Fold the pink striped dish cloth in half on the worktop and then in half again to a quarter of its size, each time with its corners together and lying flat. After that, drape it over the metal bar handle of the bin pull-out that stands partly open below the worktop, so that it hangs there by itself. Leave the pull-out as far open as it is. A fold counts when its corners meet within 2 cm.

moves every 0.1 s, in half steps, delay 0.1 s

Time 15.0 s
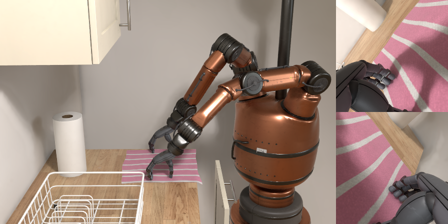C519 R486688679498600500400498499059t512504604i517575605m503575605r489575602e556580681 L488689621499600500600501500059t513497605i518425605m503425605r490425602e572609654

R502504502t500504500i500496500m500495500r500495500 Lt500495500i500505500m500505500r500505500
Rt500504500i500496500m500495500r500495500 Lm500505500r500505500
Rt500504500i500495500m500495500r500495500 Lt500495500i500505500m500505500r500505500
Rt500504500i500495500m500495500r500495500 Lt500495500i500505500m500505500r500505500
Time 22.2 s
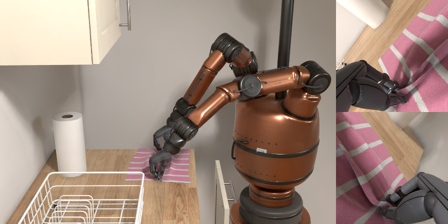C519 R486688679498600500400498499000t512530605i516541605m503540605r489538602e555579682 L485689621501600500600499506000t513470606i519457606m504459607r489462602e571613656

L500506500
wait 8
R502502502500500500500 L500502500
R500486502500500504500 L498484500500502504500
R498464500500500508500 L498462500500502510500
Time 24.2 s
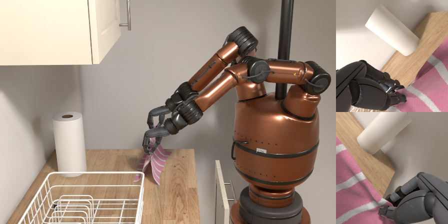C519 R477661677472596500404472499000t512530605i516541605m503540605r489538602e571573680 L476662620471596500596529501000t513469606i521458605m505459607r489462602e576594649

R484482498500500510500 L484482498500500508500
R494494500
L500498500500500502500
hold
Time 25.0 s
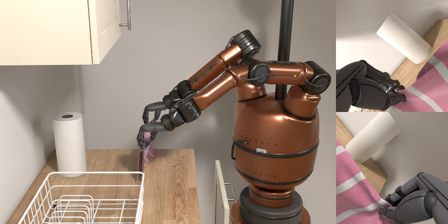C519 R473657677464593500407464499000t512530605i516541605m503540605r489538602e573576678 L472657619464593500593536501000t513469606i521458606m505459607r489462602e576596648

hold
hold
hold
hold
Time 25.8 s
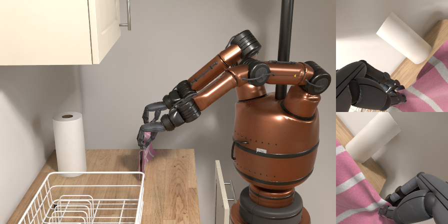C519 R473657677464593500407464499000t512530605i516541605m503540605r489538602e573576678 L472657619464593500593536501000t513469606i521458606m505459607r489462602e576596648

hold
hold
hold
hold
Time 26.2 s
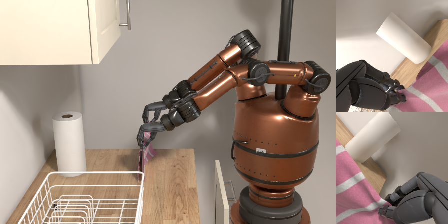C519 R473657677464593500407464499000t512530605i516541605m503540605r489538602e573576678 L472657619464593500593536501000t513469606i521458606m505459607r489462602e576596648

R496488500500500506500 L496494500500500506500
R490478500498500510500 L492490500500500510500
R490474500498500512500 L492488500498500510500
R492478502500500510500e516514490 L492488500498500510500i496512495
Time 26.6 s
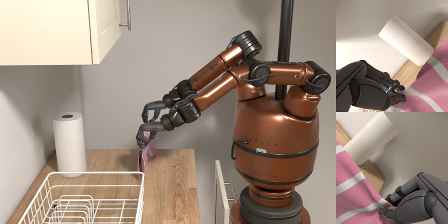C519 R472654676461592500408461499000t512530605i516541605m503540605r489538602e574577677 L471656619461592500592539501000t513469606i521458605m505459607r489462602e577596647

R496486502500500506500 L494492500
L498498500500500504500
L500500500
hold
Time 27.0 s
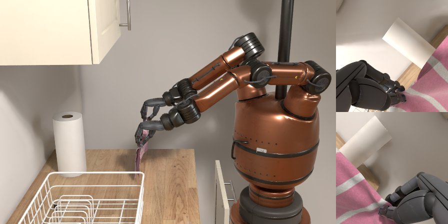C519 R471651677456590499410456500000t512530605i516541605m503540605r489538602e577578676 L469654619456590499590544501000t513469606i520459605m505459607r489462602e578596645

hold
hold
L500498502
hold
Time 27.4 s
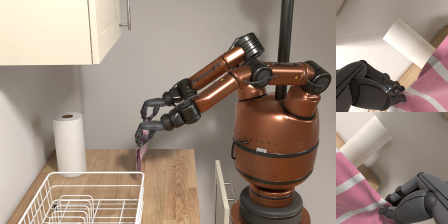C519 R471651677456590499410456499000t512530605i516541605m503540605r489538602e577578676 L470654619456590499590544501000t513469606i520459605m505459607r489462602e578596645

hold
hold
hold
hold
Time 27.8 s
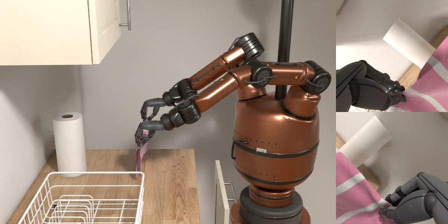C519 R471651677456590499410456499000t512530605i516541605m503540605r489538602e577578676 L469654619456590499590544501000t513469606i520459605m505459607r489462602e578596645

hold
hold
hold
hold
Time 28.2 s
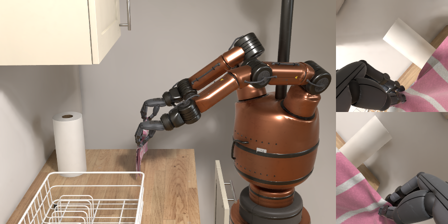C519 R471651677456590499410456499000t512530605i516541605m503540605r489538602e577578676 L469654619456590499590544501000t513469606i520459605m505459607r489462602e578596645

hold
hold
hold
hold
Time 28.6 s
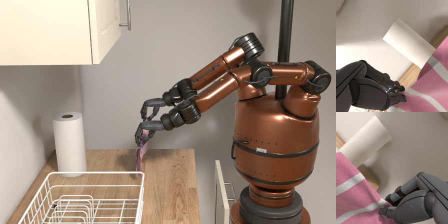C519 R471651677456590499410456499000t512530605i516541605m503540605r489538602e577578676 L469654619456590499590544501000t513469606i520459605m505459607r489462602e578596645

Le506502492
Le510506484
R500498500 Le510506484
Le508506486
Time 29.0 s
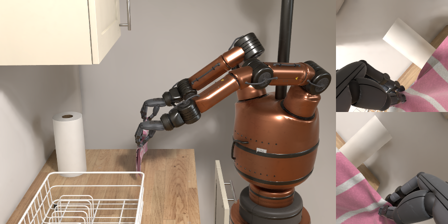C519 R471651677456590499410456499000t512530605i516541605m503540605r489538602e577578676 L469654619456590499590544501000t513469606i520459605m505459607r489462602e579597643

Re494492504
R500500500e486482510
Re480474515
Re478472519
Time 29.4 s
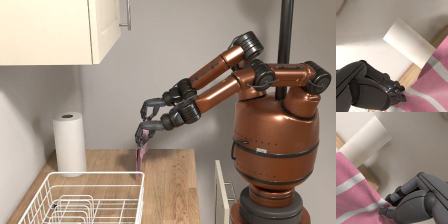C519 R471651676456590499410456499000t512530605i516541605m503540605r489538602e575576677 L470654619456590499590544501000t513469606i520459605m505459607r489462602e580597642

Re475470523
R502500500e471468527
Re469466529 L502500500
R516510502500498504500 L518514500500500502500
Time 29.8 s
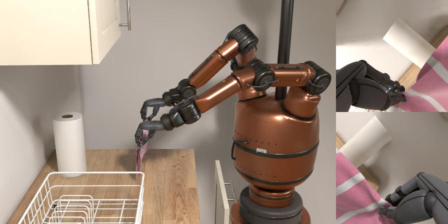C519 R470651677456590500410456500000t512530605i516541605m503540605r489538602e570570682 L469654619456590499590544501000t513469606i520459605m505459607r489462602e580597642

R536522501500498508500e508504494 L536528499500500506500e556516426
R546530499500500510500e522518483 L546530499500500510500
R546530499500500510500 L546524501500502510500
R542530501500500510500 L542524505500502510500
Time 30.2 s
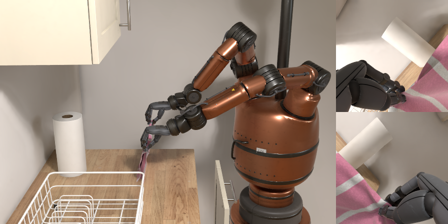C519 R476656677452588499412452499000t512530605i516541605m503540605r489538602e570570682 L476659619452588499588548501000t513469606i520459605m505459607r489462602e590602628

R548536505500500512500 L546530505500502512500
R560544504500502514500 L560540500500500516500
R568550502500502518500 L570548500501500520500
R570554502501500522500 L568548498501500522500e592644502
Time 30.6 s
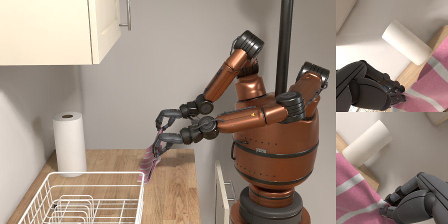C519 R485662677446584499416446499000t512531605i516541605m503540605r489538602e578578676 L484665620447585500585553500000t513469605i520458605m505459607r489462602e607625616

R566556504501500522500 L562548502499500522500
R560556504499500520500 L558550504499500522500
R554550503498500518500 L554548503501500520500
R550544503500500516500 L550544503500502516500
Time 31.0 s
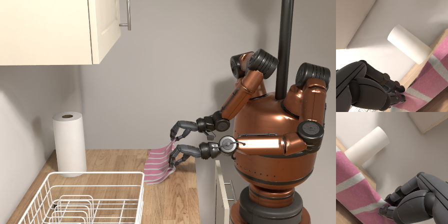C519 R501675677432573499427432499000t512531605i516541605m503540605r489538602e591596670 L500676619432573499573568500000t513468605i520459605m505459607r489462602e626652618

R544540503500500514500 L544538503500502514500
R538534501500500512500 L540534503500500512500
R526524501 L528522501
R512510500500500502500
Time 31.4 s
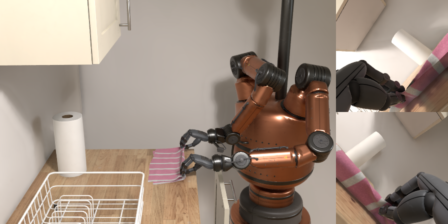C519 R511684677424565499435424499000t512531605i516541605m503541605r489538602e598608669 L510685619424565499565576500000t513468605i520459605m505459607r489462602e637664624

hold
hold
hold
hold
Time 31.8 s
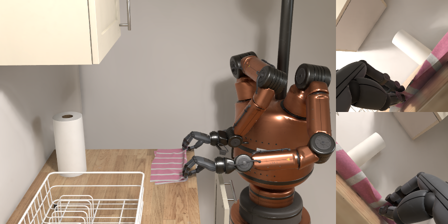C519 R512685677424565499435424499000t512531605i516541605m503541605r489538602e599609669 L511686619424565499565576500000t513468605i520459605m505459607r489462602e638664624

Rt503519493i501491496m501497498r500502501 Lt502480492i496509496m499507496r500497501
R502498502t501505498i501503500m500507500r499511501 L502498500t501494497i497498500m499495499r500493500
R502496502t500491499i501515501m500518501r499518501 Lt500509499i499484501m499487499r500480500
R506494500t500486500i500517501m500515500r500518500 L506496500t501514499i500482500m499484499r499480500
R518486500t500484500i500517499m500514499 L520486501t501517500i500481499m499486499r500486500
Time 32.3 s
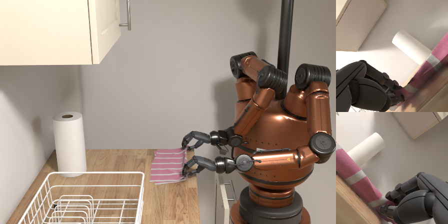C519 R512685677424565499435424499002t513532604i518546606m503547606r489548603e599609669 L511686619424565499565576500001t512468604i518454606m504454606r489454602e638664624

R532476499500498500500t500496500i500504499m500502499r501503499 L534474499t500503500i500497499m500497500r501499500
R532468495502490494500t500494500i500506499m500507500r501506500 L538466495500502492500t500504500i500497500m500495500r501496500
R520464493504480486500i500504500 L534466493500502484500t500503500i500498500m500495500r500495500e531458467
R504470494505474480500t500492500i500508500m500508500r500509500 L526470491499502480500e521452467
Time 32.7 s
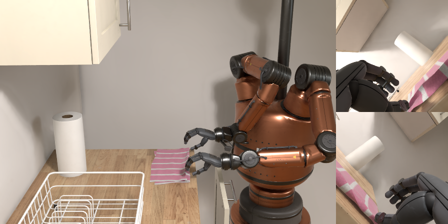C519 R518680676425566497434425497028t513519604i518559605m503559605r489559602e604603670 L517681619425567500567575500026t513480604i518441605m503443605r490442602e644661621

R496476492505470480500t500495500i500504500r500505500 L518474492501502476500t500504500i500497500m500496500r500496500e509440464
R492478490505470480500t500493500i500507500m500506500r500507500 L512474490501502476500
R492480490505470478500 L512476490499502476500t500502500i500498500m500498500r500498500
R490482488507470480500t500494500i500506500m500506500r500506500 L512478490499502478500
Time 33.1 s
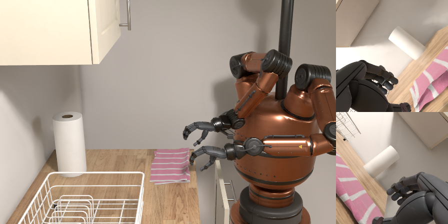C519 R518675674437577486426436479043t512511604i518567605m503567605r490568602e603593672 L522675616438578501578562499036t513485604i518437605m503437605r489436602e647649613

R488484486508468482500i500504500 L510482492499502478500t500502500m500499500
R488488484508468482500t500496500i500504500m500505500r500504500 L508484492499502480500t500501500m500499500
R486490482510468484500t500496500i500503500r500503500 L506484494501502480500t500501500i500499500r500499500
R481492478512466486500 L506488494502502482500
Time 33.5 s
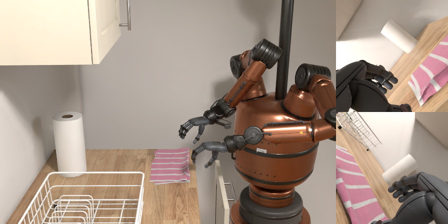C519 R516672671453586478425449458055t512506604i518573605m503573605r490573603e592583674 L525672614451587501587549498039t512486604i518435605m503435605r489435602e645632607

R481496476512466486500m500501500 L504490496500500484500
R479500475514466488500 L502492498500500484500
R477502473514466490500e452482513 L502496498500500484500
R477502471514466492500 L500494498500500486500
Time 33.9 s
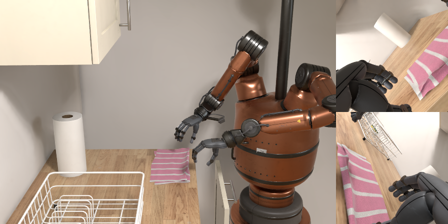C519 R512672666468592477434461436060t512503604i518575605m503575605r490575603e579576677 L526670613463593501593537497039t512487604i518435605m503435605r489434602e641619605

R479502471514466492500 L502496498500500486500
R479500473514466490500 L502494496500500486500
R477502473514468490500 L500496498500500486500
R477502473514468492500e456496515 L500496498500500486500
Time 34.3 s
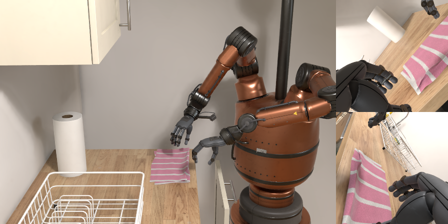C519 R508672661478596480448472420060t512503604i518575605m503575605r490575603e568572681 L527670613472596501596528497039t512487604i518435605m503435605r489434602e637611605

R479502471514466492500e458500513 L502496498500500486500e480472505
R479502471514466492500e454502515 L502496498500500486500
R477502473514466490500e456508513 L500496498500500486500
R477502473514468490500 L500496498500500486500
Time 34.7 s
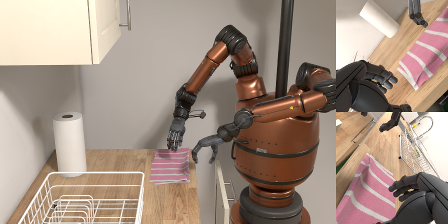C519 R503673654490599488471486405060t512503604i518575605m503575605r490575603e559572684 L527669612483599501599517497039t512487604i518435605m503435605r489434602e633606606

R479502473514468492500 L502496498500500486500
R483502478512474494500 L502496498500500488500
R490502486508482496500 L502496500500500492500
R494500492504490498500 L500496500
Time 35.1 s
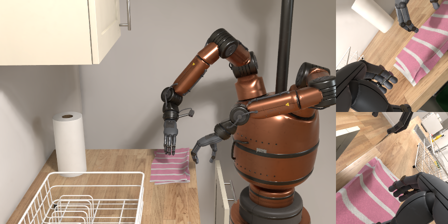C519 R498674649499600497492497400060t512503604i518575605m503575605r490575603e551576686 L528668611493600500600507497039t512487604i518435605m503435605r489434602e630603607

hold
hold
hold
hold
hold
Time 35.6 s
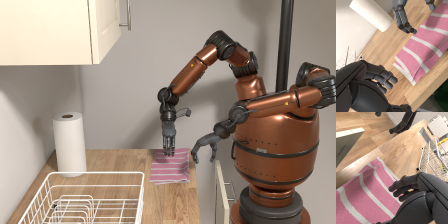C519 R498674648500600499497499400060t512503604i518575605m503575605r490575603e550577685 L528668611495600500600505497039t512487604i518435605m503435605r489434602e629603607

R502498500
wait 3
R492504494t500501500 L482508500498498498500
R482508486t500502500i500499500r500499500 L462516499494498496500
R474512483500500502500m500499500 L450520499492498496500
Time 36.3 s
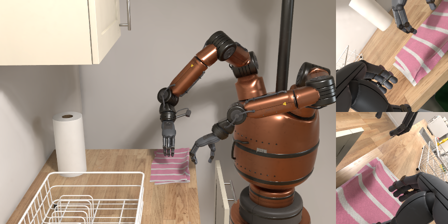C519 R497675647500600499497499400060t512503604i518575605m503575605r490575603e550578685 L525669611496600499600504498039t512487604i518435605m503435605r489434602e627603608

R472512483500500504500 L446520497492496496500
R474512483t500501500i500499500m500498500r500499500 L446522497494494496500
R474512483498500504500t500502500i500499500m500499500r500498500 L446522497492496496500
R474512483t500507500i500496500m500498500 L446522499492496494500
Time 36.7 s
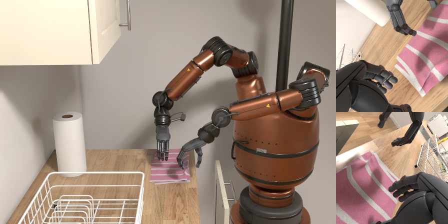C519 R491677643498600499497499400057t512505604i518574605m503574605r490574603e547583685 L514674611499600494600501501039t512487604i518435605m503435605r489434602e614606612

R472512483500500504500t500501500i500499500m500499500 L446520499492496494500
R474512483500500504500t500507500i500496500m500497500 L446522499492496496500
R474512483t500501500i500499500m500499500r500498500 L446522497492496496500
R473512481500500504500t500499500m500498500 L446520497492494496500
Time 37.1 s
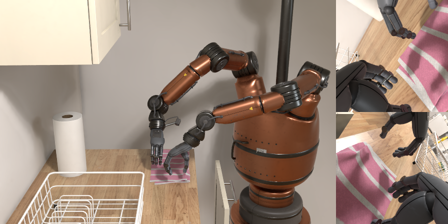C519 R485680639495600499497499400049t513510604i518571605m503572605r490573603e543589684 L502679610503599488600497503039t512487604i518435605m503435605r489434602e601611619

R474512483 L448522499492496496500
R480518487t500498500 L460526499494498498500
R488524492498500502500 L472528499496498498500
R496526496 L486528498
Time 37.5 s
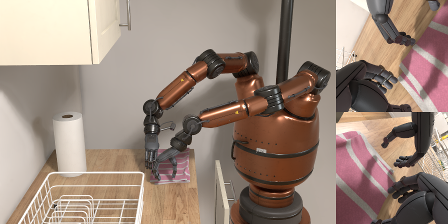C519 R480684636494600499497499400050t512508604i518571605m503571605r490571603e540596685 L492685610506598484600495506039t512487604i518435605m503435605r489434602e588617629

R498524498 L496526502
R500516500 L502514500
L502504500
hold
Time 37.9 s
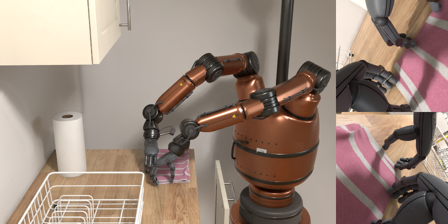C519 R479688635493600499497499400050t512508604i518571605m503571605r490571603e538600685 L491689610506598483600495506039t512487604i518435605m503435605r489434602e585621633

hold
R500504500
R500506500 Li500499500
R500508502t501501500
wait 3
R502506496500496500500t501501501
R504506492500494500500
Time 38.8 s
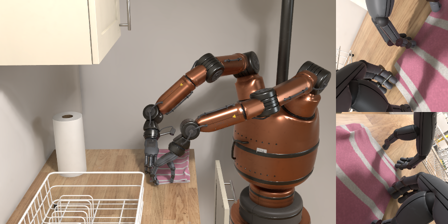C519 R479688635493600499497499400050t512508604i518571605m503571605r490571603e538600685 L491689610506598483600495506040t512487604i518434605m503435605r489434602e585621633

R506504490498492500500
R506504488498492498500
R506504488500492498500t501506500i500496500m500498500r500494500
R504504490500494500500t501514499i500492500m500496499
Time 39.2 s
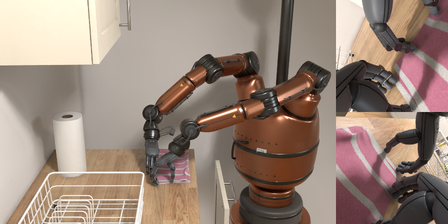C519 R480688634493600499502499400052t512506605i518571605m503571605r490571603e538602685 L491689610506598483600495506039t512487604i518434605m503435605r489434602e585621633

R502504492498496500500t502521497i500488499m500494499
Rt502517498m500494499r500495500
Rt501509499i500493499m500493500r500492500
Rt500501500m500494500r500491500
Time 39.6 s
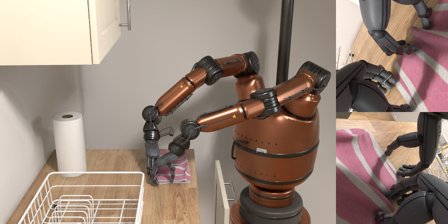C519 R481688632493600499506499400027t513523603i518560604m503565604r490565603e538603685 L491689610506598483600495506039t512487604i518435605m503435605r489434602e585621633

Rt500497500i500498500r500493500
Rt500497501m500497501r500495500
Rt500496501i500500501
Rr500498500
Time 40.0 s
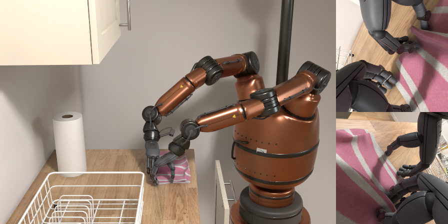C519 R481688632493600498506499400021t513524603i518556604m504559605r490555603e538603685 L491689610506598483600495506039t512487604i518435605m503435605r489434602e585621633

R500502502t500496501i500501501
Rt500492501i500506501m500505500r500506500 Li499499501
Rt500487501i500513500m500511500r500514500
Rt500485501i500515500m500514500r500517500
Rt500487501i500513500r500513499 Li500499500
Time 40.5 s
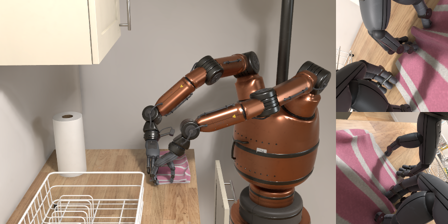C519 R481688632493600498506499400032t513518604i518562606m503563605r490560603e538603685 L491689610506598483600495506039t512487604i517435606m503435605r489434602e585621633

Rt500489500i500506500
Rt500491500 Li501499500
Ri500499500
Rt501496499r500501500
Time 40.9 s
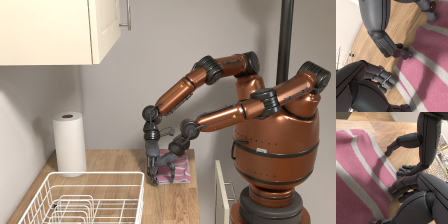C519 R481688632493600498506499400054t512506605i518573605m503573605r490572602e538603685 L491689610506598483600495506039t512487604i517434606m503435605r489434602e585621633

Rt501504500i500498500m500498500r500495500
Rt502518499i500492500m500495499
Rt502531497i500485499m500492499
Rt502529495i500485498m500491498r500497500 Li501499500
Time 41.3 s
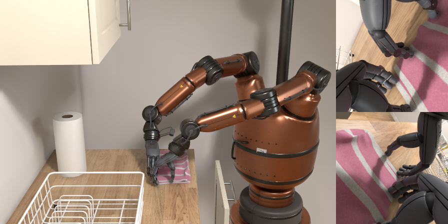C519 R481688632493600499506499400056t512503604i518572605m503572605r490570602e538603685 L491689610506598483600495506039t512487604i517434606m503435605r489434602e585621633

Rt501515497m500491499r500492500
Rt500502500i500494499m500492500r500489500
Rt499495502i500498501r500490500
Rt499494502m500497501r500493500
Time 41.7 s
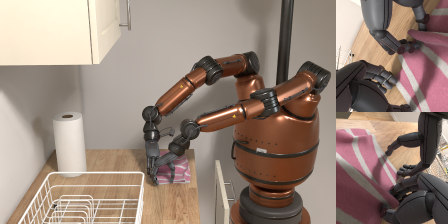C519 R481689632493600498506499400015t514532601i518557604m504561604r490563602e538603685 L491689610506598483600495506039t512487604i518435605m503435605r489434602e585621633

Rm500497501r500495500 Li500499500
Rt500497501r500496500
Rt500497501r500497500
Rr500497500
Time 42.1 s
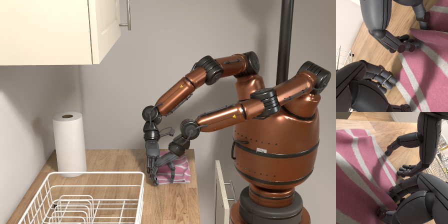C519 R481688632493600498506499400017t513527603i518555605m504556605r490554602e538603685 L491689610506598483600495507040t512487604i518434605m503435605r489434602e585621633

Rm500499500
hold
R500500500t500497501i500501500m500501500r500501500
R500496500t500493501i500505501m500505500r500507501
R500490500t500489501i500509501m500509500r500513500
R500482500t500489500i500510500m500510500
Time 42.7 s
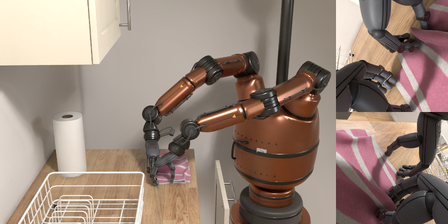C519 R481688632493600498506499400021t513524604i518557605m504557605r490553602e538602685 L491689610506598483600495506039t512487604i518434605m503435605r489434602e585621633

R500474500t500492500r500510500
R500466500r500506500e510482496
R500460506t500507500i500497500m500498500r500498500
R503460520t501520497i500489499m500494499
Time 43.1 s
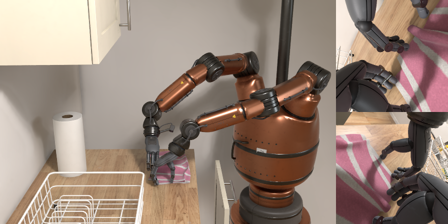C519 R481684632493600498506499400040t513513604i518566605m503566605r490565602e539599684 L491689610506598483600495506039t512487604i518434605m503435605r489434602e585621633

R505468536500500498500t500506500i500491500m500491500r500491500
R509480550500500496500t500502500i500496500m500495500r500495500
R514492558502500494500t500499502i500492501m500489501r500489500
R518500558502498494500t500501501i500496500m500495500r500495500
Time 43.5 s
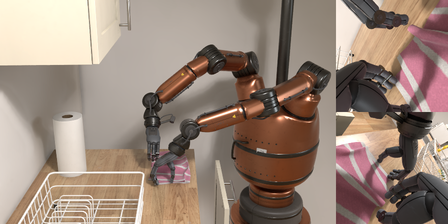C519 R482676638494600498506498400022t513524603i518557605m504559605r490560602e541590686 L491689610506598483600495506040t512487604i518434605m503435605r489434602e585621633

R517504554502498494500t500503500i500495500m500495500r500494500
R513506552502500494500t500505500i500494500m500494500r500494500
R509506546t500505500i500495500m500495500
R505510540500500498500t500504500i500494500m500494500r500494500
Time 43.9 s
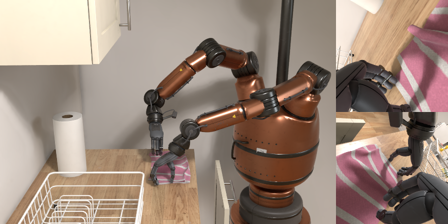C519 R485677650498600499506499400015t513525605i518552605m504553605r490552602e540585688 L491689610506598483600495506040t512487604i518434605m503435605r489434602e585621633

R501514534500500498500t500505500i500494500m500494500r500494500
R499516532t500505500i500494500m500494500r500495500
R501512524t500505500
R500504512t500505499
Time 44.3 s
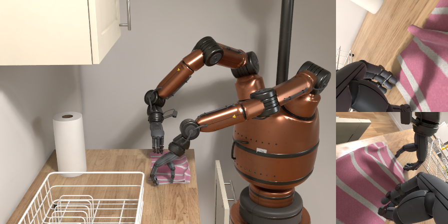C519 R486679658500600499506499400002t513530605i518545606m503545606r490544603e538584690 L491689610506598483600495506040t512487604i518434605m503435605r489434602e585621633

Rt500507498i500495498m500497499
R500500500t502518492i499488495m500494497
Rt503524488i498485493m501493496
Rt502515494i498491496m500496498
